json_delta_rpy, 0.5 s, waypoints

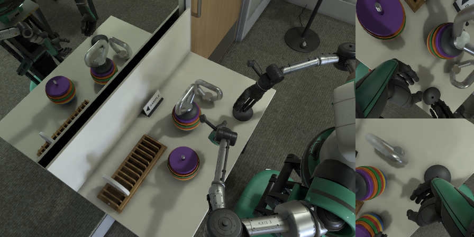R 441 -121 144, 21 86 -46, 27 -51 -82, 22, tips 15 28 124, 21 66 126, 4 65 125, -13 66 122, -28 68 109. L 447 12 173, 10 -87 -48, -29 -48 83, 23, tips 15 -28 124, 21 -66 125, 4 -66 125, -12 -66 122, -27 -68 110. Base. Camera 264 560 1240, 29 -39 -87, -84 -55 -4

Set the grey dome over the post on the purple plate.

{"right": {"position": {"x": -31.8, "y": -104.4, "z": -14.9}, "rotation": {"roll": 1.2, "pitch": -4.3, "yaw": 5.4}, "thumb": {"thumb_x": 0.2, "thumb_y": 0.4, "thumb_z": 0.0}, "index": {"index_x": -0.1, "index_y": -0.4, "index_z": -0.4}, "middle": {"middle_x": 0.2, "middle_y": -0.7, "middle_z": 0.2}, "little": {"little_x": -0.1, "little_y": 0.2, "little_z": 0.0}}, "left": {"position": {"x": -42.1, "y": -177.0, "z": -45.9}, "rotation": {"roll": -2.6, "pitch": -6.0, "yaw": 1.0}, "thumb": {"thumb_x": -0.1, "thumb_y": -0.1, "thumb_z": 0.0}, "index": {"index_x": 0.1, "index_y": -0.4, "index_z": 0.0}, "middle": {"middle_x": -0.1, "middle_y": -0.5, "middle_z": -0.1}, "ring": {"ring_x": 0.0, "ring_y": -0.6, "ring_z": -0.1}, "little": {"little_x": 0.0, "little_y": -0.1, "little_z": 0.0}}, "base": {"forward": 0.2, "left": 0.1, "turn_left": 0.0}}
